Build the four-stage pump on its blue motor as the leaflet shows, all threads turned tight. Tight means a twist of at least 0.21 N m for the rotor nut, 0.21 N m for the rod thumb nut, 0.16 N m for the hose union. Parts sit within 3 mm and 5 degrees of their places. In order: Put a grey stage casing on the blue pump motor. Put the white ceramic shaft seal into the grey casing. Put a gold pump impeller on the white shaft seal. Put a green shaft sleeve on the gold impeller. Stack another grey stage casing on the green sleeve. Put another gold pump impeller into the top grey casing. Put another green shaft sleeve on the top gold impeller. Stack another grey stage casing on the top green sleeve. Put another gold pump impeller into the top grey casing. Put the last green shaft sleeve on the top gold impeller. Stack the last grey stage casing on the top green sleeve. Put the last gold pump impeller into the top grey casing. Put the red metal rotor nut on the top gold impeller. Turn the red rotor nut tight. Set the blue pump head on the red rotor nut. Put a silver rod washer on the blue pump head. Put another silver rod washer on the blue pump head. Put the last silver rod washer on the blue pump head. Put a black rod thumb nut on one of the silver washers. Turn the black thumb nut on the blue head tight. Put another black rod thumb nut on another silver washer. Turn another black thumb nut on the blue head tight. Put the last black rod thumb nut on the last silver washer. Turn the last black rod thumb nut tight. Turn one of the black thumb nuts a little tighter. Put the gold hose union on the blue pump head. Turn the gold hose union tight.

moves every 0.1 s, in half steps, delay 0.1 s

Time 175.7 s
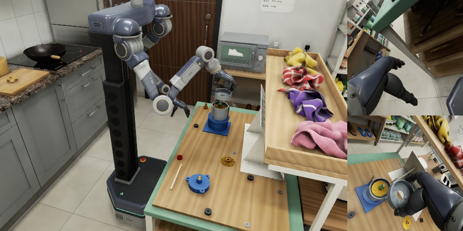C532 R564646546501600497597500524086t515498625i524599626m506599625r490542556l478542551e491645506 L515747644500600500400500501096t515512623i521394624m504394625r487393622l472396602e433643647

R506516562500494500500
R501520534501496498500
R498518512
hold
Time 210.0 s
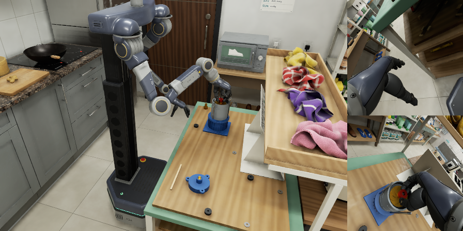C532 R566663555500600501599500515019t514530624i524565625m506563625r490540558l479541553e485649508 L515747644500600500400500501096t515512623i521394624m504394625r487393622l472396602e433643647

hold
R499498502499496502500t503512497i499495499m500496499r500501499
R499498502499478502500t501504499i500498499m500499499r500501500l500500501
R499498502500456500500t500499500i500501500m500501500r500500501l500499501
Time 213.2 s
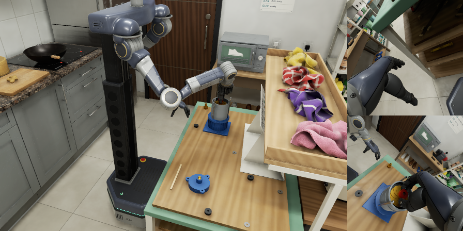C532 R566663555500600500506500600023t515528624i524567625m506566625r490540563l479539557e502631501 L515747644500600500400500501096t515512623i521394624m504394625r487393622l472396602e433643647

R497498500500490500500t500503499i499500500
R496500499500534500500t500510497i499497499m500497498r500501498l500500499
R496500499500570500500t501516495i499493498m499493497r500500497l500500497e451540478
R496500499500592500500t502516495i500492498m499492497r500500497
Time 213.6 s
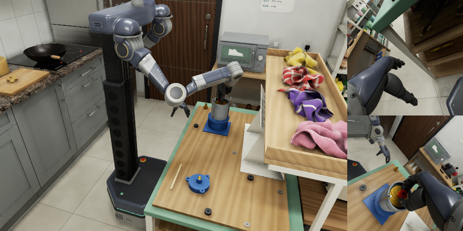C532 R567663555500600500502500600022t515529624i523567625m507565625r490540566l479539559e501632501 L515747644500600500400500501096t515512623i521394624m504394625r487393622l472396602e433643647

R496498502500602500500t504515496r500500497l501500497
R497498503498604499500r500500497
R497498503500604497500r500500497l501501498
R497498503501600498500m500494498r500500497l500500498
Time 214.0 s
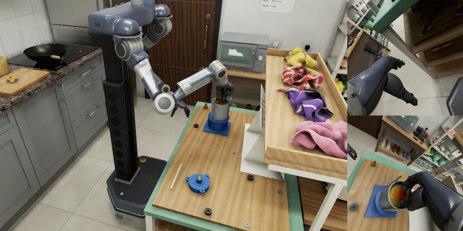C532 R566664555499600499575501566019t513531624i524566625m506563624r490540561l479539555e487645501 L515747644500600500400500501096t515512623i521394624m504394625r487393622l472396602e433643647

R497498503501582498500t505515495l500500498
R500498503500556497500t503511497i499495499m500496499l500500499
R500496503498512499500t501504499i500498499m500499499r500500501
R500498503500468500500t500499500i500501500m500501500l500500501
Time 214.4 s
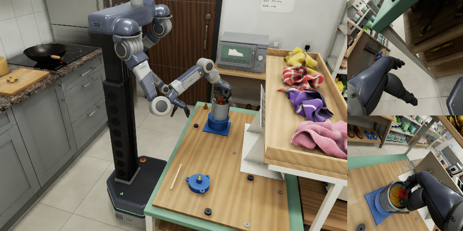C532 R566664555500600500598500521019t513531624i524566625m506563624r490540559l479540553e486648506 L515747644500600500400500502096t515512623i521394624m504394625r487393622l472396602e433643647

R500498503500430500500t500498500i500502500m500502500e506478467
R499498502500406500500i500502500m500503500
R498500499500400500500
R498498499500398500500i500499500
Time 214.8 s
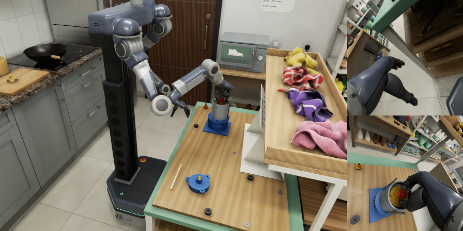C532 R566664555499600500572501569025t514527624i524568625m506566624r490540560l479540554e490642499 L515747644500600500400500501096t515512623i521394624m504394625r487393622l472396602e433643647

R499498502500396500500i500498500
R497498503501400498500t501504500i500498501m500498501r500500506l500499506
R497496500503418500500i499502500m500497501
R497496500501446498500t501499501
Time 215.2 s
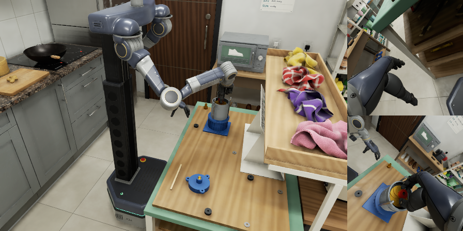C532 R566664555500600500506500600023t514528624i524566625m506566625r491540563l479539557e502631500 L515747644500600500400500501096t515512623i521394624m504394625r487393622l472396602e433643647

R499498502500490500500t500503500i500498500m500499500
R497500500500534500500t501509497i500494499m500497498r500501498l500501498
R496500499500570500500t501511497r500500497l501500497e449538477
R494500501500592500500t502509498l501501497
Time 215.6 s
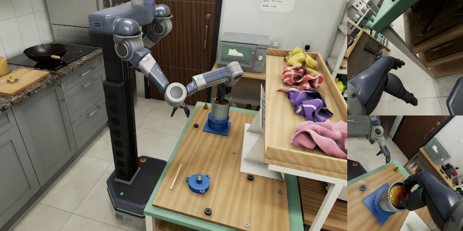C532 R567663555500600500509500600021t514529624i524566625m506565625r490540565l478539559e498634499 L515747644500600500400500502096t515512623i521394624m504394625r487393622l472396602e433643647

R496500502500602500500t502509498m500496499r500500497l501501497
R497498503498604499500t503511497i499495499m500495498r500500497
R497498503498604499500t503513497i499494499m500494498l500500498
R499498502501600498500t503514496i499493499m500493498r499500497l500500498
